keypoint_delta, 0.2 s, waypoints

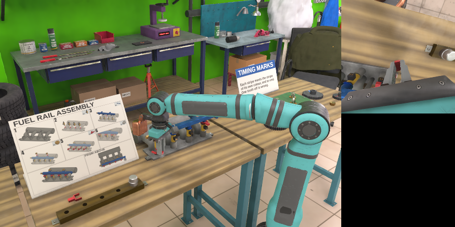R -54 718 1098, -1 100 -1, -51 -1 -86, 13. Base. Camera 816, -1 44 90, 100 2 0

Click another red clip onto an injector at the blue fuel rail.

R546490541498500489505500515 B500500500
